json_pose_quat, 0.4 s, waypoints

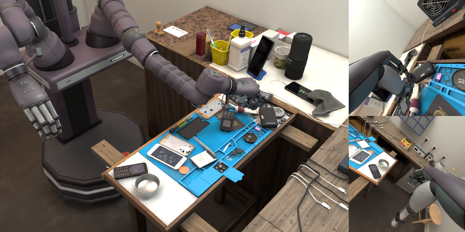R 537 -418 249, 0 0 -100, 100 0 0, 114, tips 15 -24 137, 21 109 141, 4 109 141, -13 110 136, -28 111 118. L 832 260 86, 4 47 -88, -58 -70 -40, 5, tips 15 -27 139, 15 -58 140, 7 -37 66, -9 -37 58, -23 -35 52. Camera 1359 -702 933, -54 54 -65, 71 70 -1
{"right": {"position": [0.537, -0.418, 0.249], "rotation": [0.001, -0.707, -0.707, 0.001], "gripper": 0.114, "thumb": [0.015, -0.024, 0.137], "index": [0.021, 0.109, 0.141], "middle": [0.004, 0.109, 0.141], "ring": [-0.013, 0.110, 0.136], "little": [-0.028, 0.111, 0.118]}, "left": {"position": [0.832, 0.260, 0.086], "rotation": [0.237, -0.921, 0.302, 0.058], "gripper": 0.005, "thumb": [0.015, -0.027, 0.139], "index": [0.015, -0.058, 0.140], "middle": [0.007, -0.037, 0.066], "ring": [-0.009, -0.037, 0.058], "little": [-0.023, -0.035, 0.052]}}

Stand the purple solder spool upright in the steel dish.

{"right": {"rotation": [0.000, -0.707, -0.707, 0.001]}, "left": {"position": [0.827, 0.202, 0.113], "rotation": [0.170, -0.925, 0.338, -0.009], "gripper": 0.000, "thumb": [0.016, -0.037, 0.137], "index": [0.016, -0.048, 0.137]}}
